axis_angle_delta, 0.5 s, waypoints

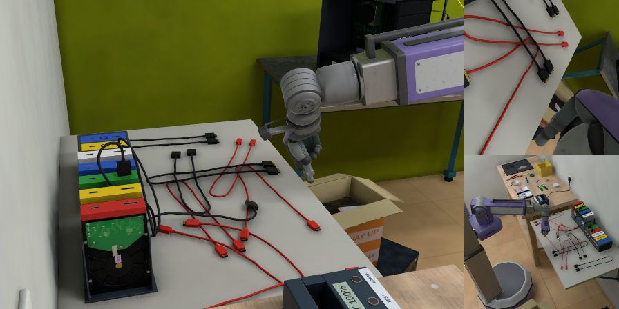R 402 -322 81, -22 29 -93, -40 -90 -18, 7, tips 15 29 122, 15 66 123, 6 36 87, -8 32 78, -18 33 70. Base. Camera 1109 410 604, -52 -74 -43, -82 57 2

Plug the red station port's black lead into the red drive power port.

position: 4.1 -1.3 0.7; rotation: -0.21 0.26 0.94 37.1; gripper: 0.7; thumb: 0.0 0.0 0.0; index: 0.0 0.0 0.0; middle: 0.0 0.0 0.0; ring: 0.0 0.0 0.0; little: 0.1 -0.1 -0.1
